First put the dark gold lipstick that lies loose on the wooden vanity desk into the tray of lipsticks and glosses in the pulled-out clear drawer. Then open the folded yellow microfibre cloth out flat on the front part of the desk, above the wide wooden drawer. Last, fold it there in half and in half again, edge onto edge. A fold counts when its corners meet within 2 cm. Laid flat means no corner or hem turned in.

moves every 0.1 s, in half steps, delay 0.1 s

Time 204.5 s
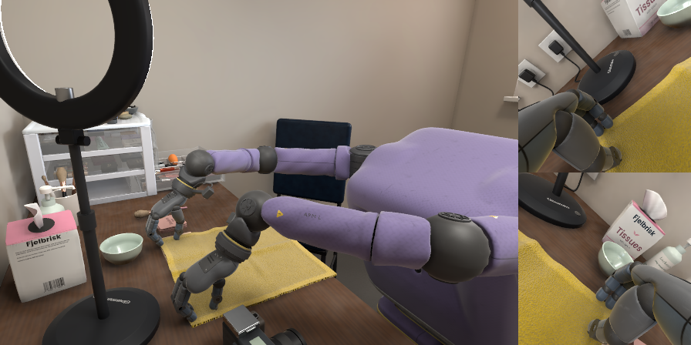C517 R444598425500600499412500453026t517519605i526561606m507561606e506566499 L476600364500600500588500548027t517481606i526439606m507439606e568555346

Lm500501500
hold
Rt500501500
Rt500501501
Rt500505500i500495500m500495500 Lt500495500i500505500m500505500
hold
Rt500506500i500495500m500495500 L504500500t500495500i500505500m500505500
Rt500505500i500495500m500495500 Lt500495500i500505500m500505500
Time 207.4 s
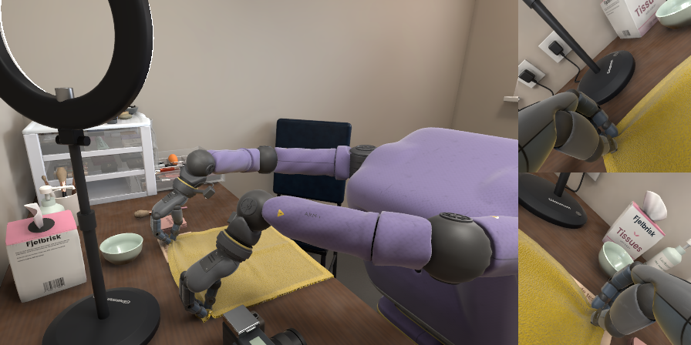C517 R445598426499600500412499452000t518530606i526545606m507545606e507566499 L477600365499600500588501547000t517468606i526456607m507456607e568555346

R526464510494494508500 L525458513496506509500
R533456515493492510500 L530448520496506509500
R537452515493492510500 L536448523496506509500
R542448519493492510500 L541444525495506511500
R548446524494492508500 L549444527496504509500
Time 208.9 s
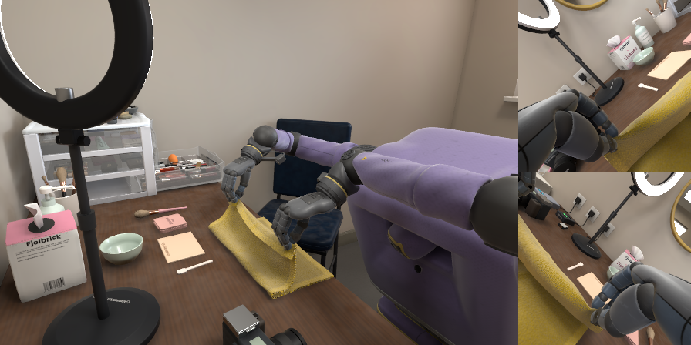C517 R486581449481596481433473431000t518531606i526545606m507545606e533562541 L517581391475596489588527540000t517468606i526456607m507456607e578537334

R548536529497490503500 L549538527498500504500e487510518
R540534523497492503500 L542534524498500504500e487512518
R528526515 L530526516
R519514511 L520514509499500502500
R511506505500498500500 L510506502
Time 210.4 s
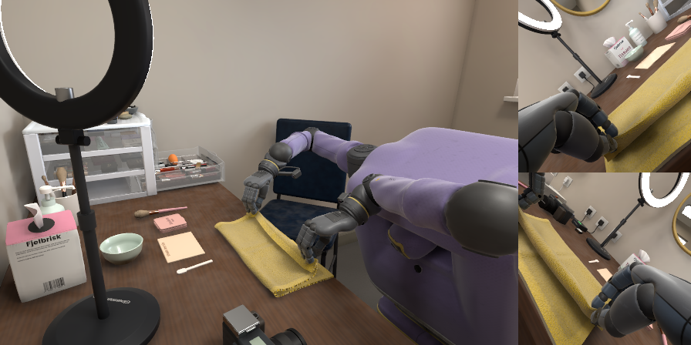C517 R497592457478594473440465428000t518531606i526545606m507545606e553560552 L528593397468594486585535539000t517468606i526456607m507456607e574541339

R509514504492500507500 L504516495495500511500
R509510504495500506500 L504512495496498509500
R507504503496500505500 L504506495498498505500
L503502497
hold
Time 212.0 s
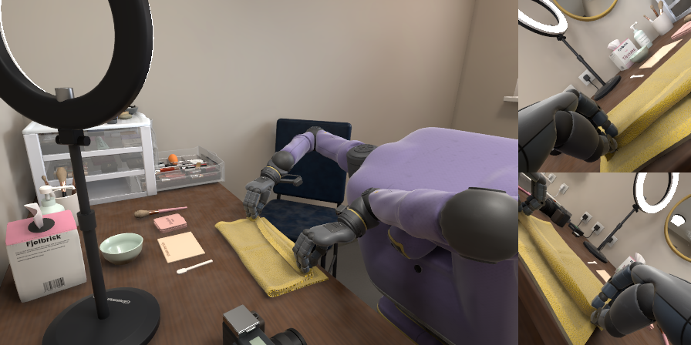C517 R497596457473591467442458430000t518531606i526545606m507545606e556560554 L526597394462591482582542538000t517468606i526456607m507456607e573543340

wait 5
L503496499
L501494498
L501492498
R501496498 L497490497e503492497
R499494497 L494490495
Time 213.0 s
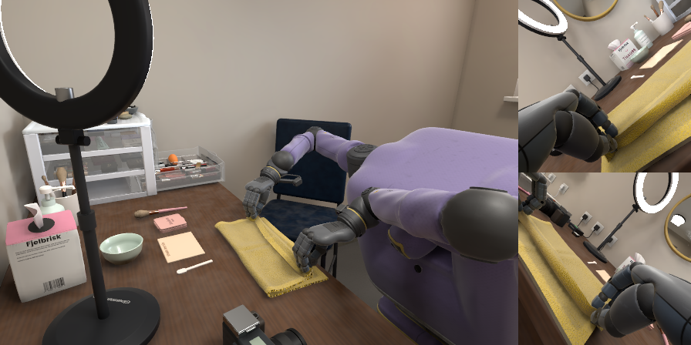C517 R497596457473591467442458430000t518531606i526545606m507545606e556560554 L526596394462591482582542538000t517468606i526456607m507456607e573543340

R499494497 L491490491
R496496498 L487492490
R496498498 L484494491
R496498498 L486498492
L491498491
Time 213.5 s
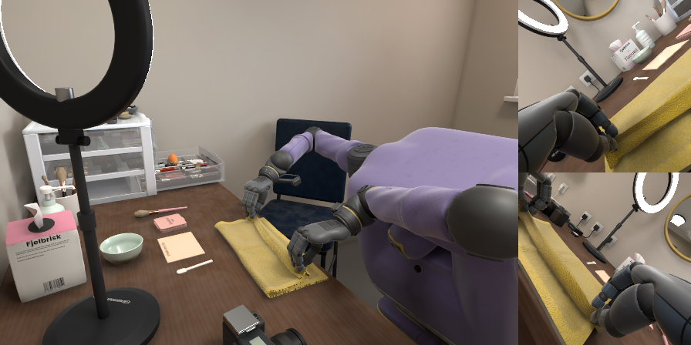C517 R496595456473591467442458430000t518531606i526545606m507545606e555560553 L522594392462591482582542538000t517468606i526456607m507456607e574542338

R501496498 L494498493
hold
hold
hold
hold
R495490496 L499490497
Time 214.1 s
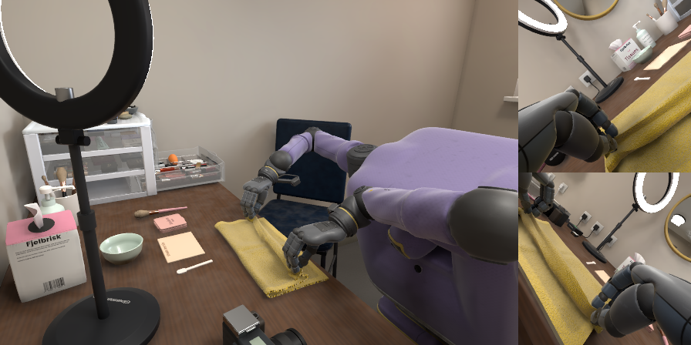C517 R496595456473591467442458430000t518531606i526545606m507545606e554560553 L520595391462591482582542538000t517468606i526456607m507456607e574542338

R488478492503500499500 L494480495501502498500
R480464486504502495500 L486468492502502495500e510486487
R473450481507504494500 L481458489504500491500e512480488
R467442476508504493500 L474450486504500491500e513478491
R463438475508506493500 L468444483506500492500
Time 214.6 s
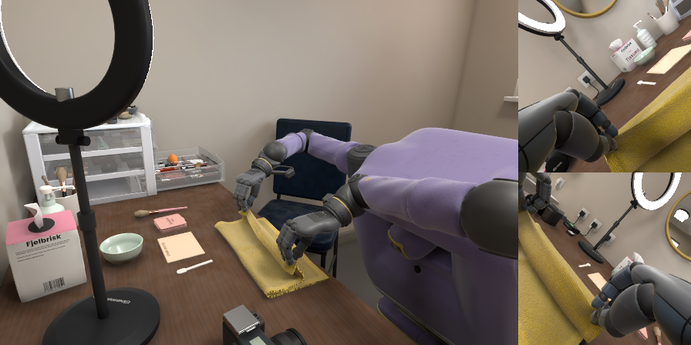C517 R490587453476593472439463430000t518531606i526545606m507545606e548561550 L516588389466593484585537538000t517468606i526456607m507456607e576539336

R460440473510508492500 L463444481507498490500
R457444469510510492500 L456448480506498487500
R451454467509512491500e424494435 L450456475506498487500
R450464466509514491500e431492434 L448466474505498489500
R449484468510512493500e444490439 L446484473504498491500
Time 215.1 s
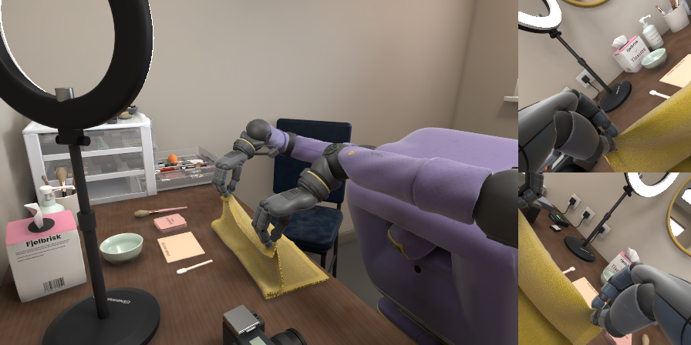C517 R477574445482597482430475433000t518531606i526544606m507544606e529562537 L504575383477597489587525542000t517468606i526456607m507456607e578535334

R450502471507510494500e453498444 L448500474505500494500
R463512479503506497500e472504465 L463512479504500495500
R485518489 L485516489
R516512507498498504500 L516512507498500504500
R541512521496494505500 L543512522497502507500
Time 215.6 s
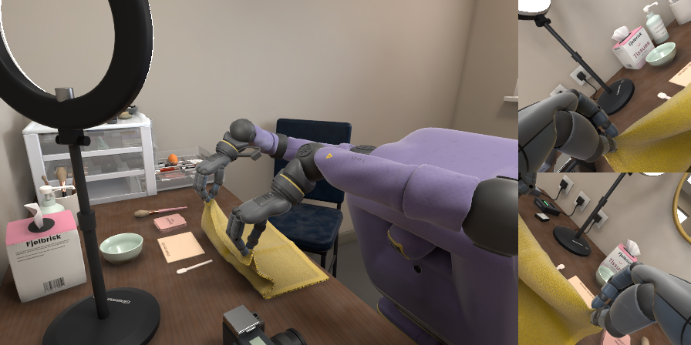C517 R468576440485598487426480436000t518531606i526544606m507544606e519561526 L495577379482598491588520543000t517468606i526456607m507456607e576538336

R557514530495490506500 L558516526496502509500e508496488
R562522533492486507500 L563524526496502509500e506496492
R559532534491484509500 L562534528495502511500
R555540534491486509500 L561542526495502511500
R548542529490490508500 L554542522495502511500
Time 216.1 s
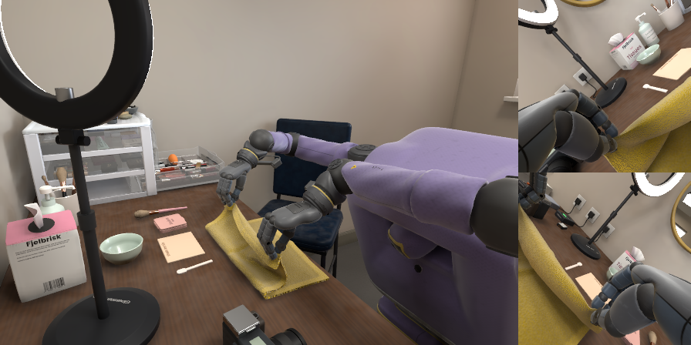C517 R482583448480596479435471430000t518531606i526544606m507544606e533563540 L509584386473595488587530540000t517468606i526456607m507456607e578537334

R541538525490492508500 L545538516495500511500
R530530520493494506500 L534530513496500509500
R520518514497496503500 L523520508
R511506505 L513508501499500502500
hold
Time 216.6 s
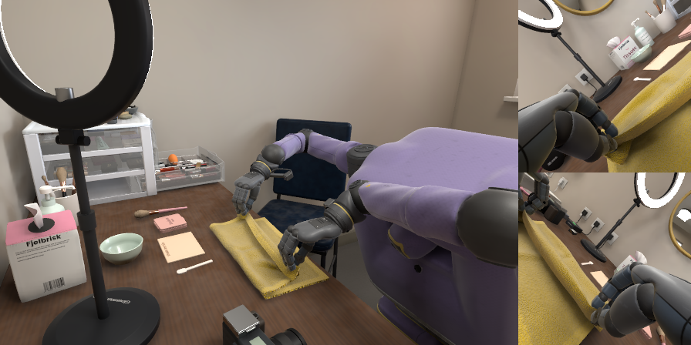C517 R491592453476593471441463429000t518531606i526545606m507545606e547561550 L518593390466593485585537538000t517468606i526456607m507456607e575541335

hold
hold
R502498501499500502500
hold
L504498500e500494504
R505498502 L506500501e499498502
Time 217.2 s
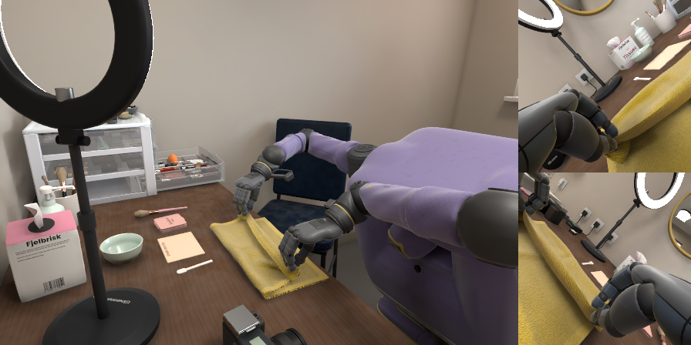C517 R491592453476592471441462429000t518531606i526545606m507545606e548561550 L518593390466593485584537538000t517468606i526456607m507456607e575542335

R511500505499500502500 L511502505497500501500e497502501
R516504507498500504500 L517504506497500503500e495506506
R521508512497500503500 L523506508498500505500e495506506
R523510513497500503500 L523508508498500505500e494506508
R522508510497500503500 L521508507498500504500e496502509
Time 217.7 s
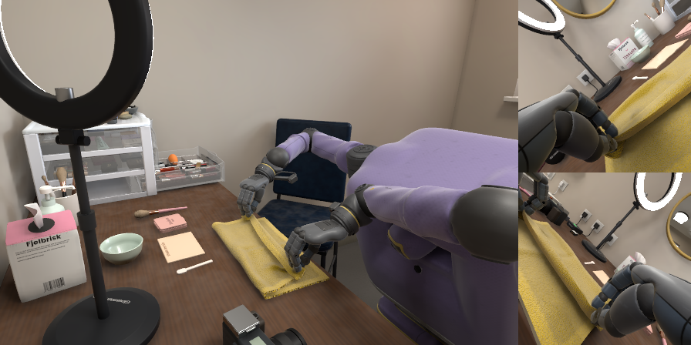C517 R494594455474592469442460430000t518531606i526545606m507545606e551561552 L522595392463592483583540538000t517468606i526456607m507456607e575541337

R516504507497500503500 L515504505498500504500e497502507
R511500505 L512500503e497506501
L506500501e498506499
R502498501
hold
hold
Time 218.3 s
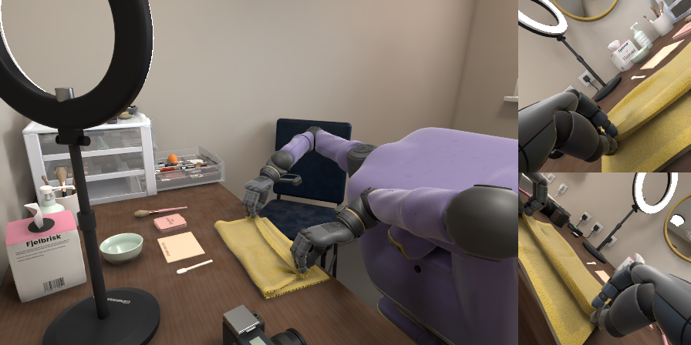C517 R497595457473591467442458430000t518531606i526545606m507545606e556560554 L524596393462591482583542537000t517468606i526456607m507456607e574542339

Rt502529486i500482489m500490495 Lt504469485i500519488m500511494
Rt500517493i500493495m500499498 Lt502483492i500508494m500502497
Rt499498499i500509499m500511500 Lt501503498i500491498m500489499
Rt498488500i500517500m500515500 Lt500514500i500483500m500486500
Rt499485500i500516500m500516500 Lt500516500i500483500m500483500
Rt499488500m500510500 Lm500489500
Rt500495500i500504500m500503500 Lt500505500i500496500m500496500
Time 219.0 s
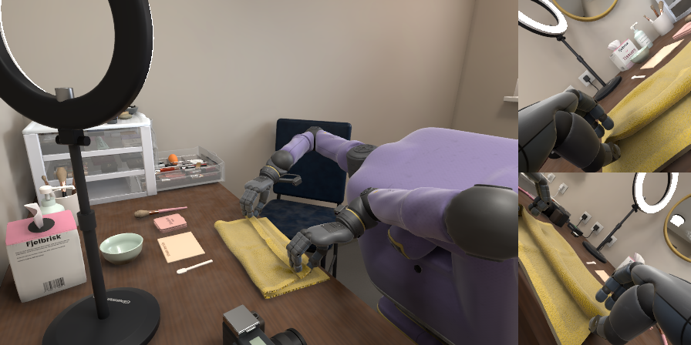C517 R497595457473591467442458430024t517521606i526561606m507561606e556560554 L524596393462591482583542537024t517479606i526439606m507439606e574542339

Rt500499500
Ri500499500
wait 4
L502498501
hold
hold
hold
R503490499503498499500t500496500i500504500m500504500 L503490499501502498500
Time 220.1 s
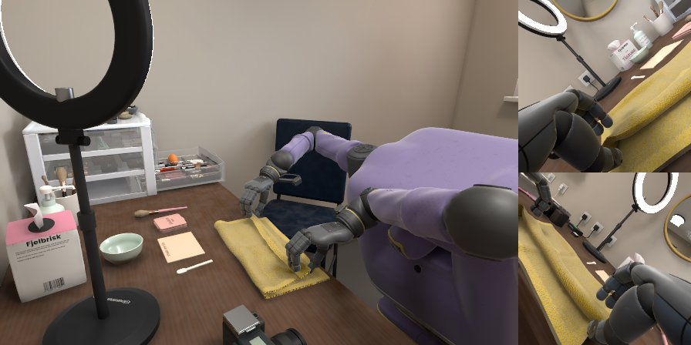C517 R497595457473591467442458430028t517518605i526562606m507562606e556560554 L524596393462591482583542537029t517482606i526438606m507438606e574542339

R504480500 L504480500
R506466501506498496500t500497500 L508466501502504495500
R509454500507494494500 L511456500504508491500
R513452486510488493500 L518450489505508489500
R517458473511484494500 L529450474505508489500e536472455
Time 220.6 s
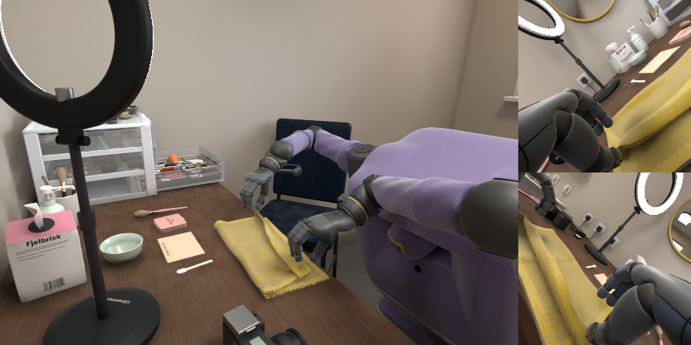C517 R498588457477593471443463426035t517515605i526566606m507566606e555559553 L526589393466593486586537534029t517482606i526438606m507438606e576539336

R519468454511478494500 L540458455503510488500e549476436
R521476439512472492500 L549462441503510488500e558488425
R522484428514468493500 L555466433505508489500e570492420
R523486425513468495500 L556468429503508488500
R523486425513468495500 L558468430503508488500
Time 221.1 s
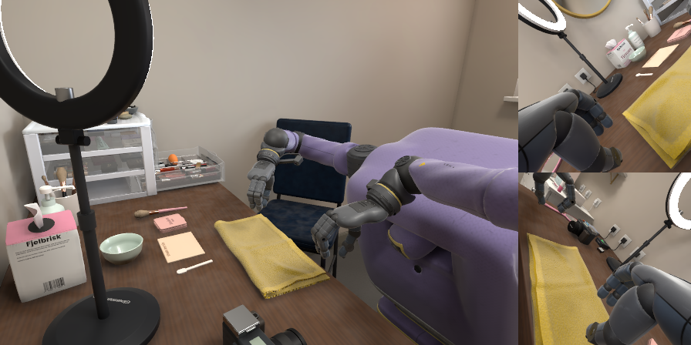C517 R503582442489597479462476411035t517515605i526566606m507566606e537562544 L538578379475597492592526528029t517482606i526438606m507438606e590533319

R523488425513468495500e417508421 L555470433503508488500
R524492428512468497500e429500419 L550472439502508490500
R524496432510466498500 L544476447501508492500
R523500436509466500500 L539482458501506494500
R523502440509466500500 L532486464501504494500
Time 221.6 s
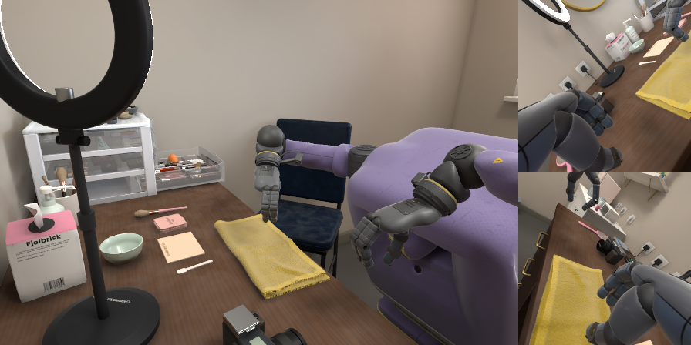C517 R509581423498599488491488401035t517515605i526566606m507566606e517564523 L551572363484599496596517521029t517482606i526438606m507438606e613535302

R523504440508466501500 L529486469502506495500
R523504440508466501500 L528486471502506495500e550510481
R525504441508466501500 L527488469500504496500
R524504443506466501500 L527488470500504496500
R522506446506468501500 L526488472500504496500
